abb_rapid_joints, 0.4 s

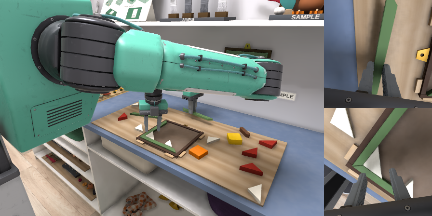R joints 75 34 -100 122 72 -79 43, 410 -84 66, -4 5 -100, 74 -67 -6, 40. L joints 75 -9 -89 44 -104 82 -45, 680 -120 54, 0 0 -100, -99 16 0, 16. Torso joints 666. Base. Camera -138 -569 484, 72 57 -41, 61 -79 -2
T_ROB_R: MoveAbsJ [75.3,34.1,-99.8,122.4,72.0,-78.9,42.7], vmax, fine, tool0;
T_ROB_R: g_MoveTo 39.7;
T_ROB_L: MoveAbsJ [74.6,-9.3,-88.6,44.4,-103.6,82.0,-44.8], vmax, fine, tool0;
T_ROB_L: g_MoveTo 15.6;
Set_torso [666.4];
Set_base [0.0,0.0,0.0];

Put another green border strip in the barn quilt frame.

T_ROB_R: MoveAbsJ [78.9,46.4,-103.7,125.9,70.4,-77.2,23.2], vmax, fine, tool0;
T_ROB_R: g_MoveTo 49.6;
T_ROB_L: MoveAbsJ [74.2,-2.6,-88.9,62.5,-105.2,84.4,-29.7], vmax, fine, tool0;
T_ROB_L: g_MoveTo 8.6;
